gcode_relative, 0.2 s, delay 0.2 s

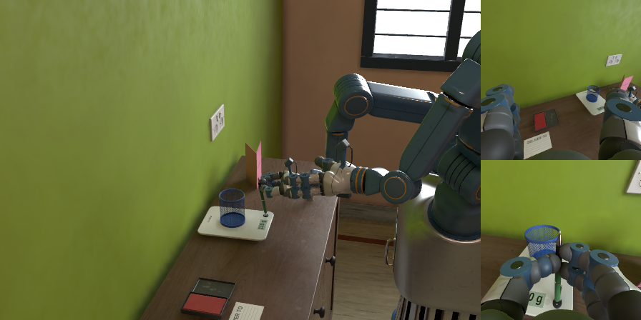R 589 -87 926, 97 16 -17, 16 -99 0, 0, tips 0 -12 108, 16 8 111, -15 8 112. L 394 301 1191, 94 -32 -14, -32 -95 2, 115, tips 0 72 116, 15 -71 117, -15 -71 117. Camera 227 1443 1790, 25 -86 -44, -96 -26 -3

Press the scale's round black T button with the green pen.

G4 P0
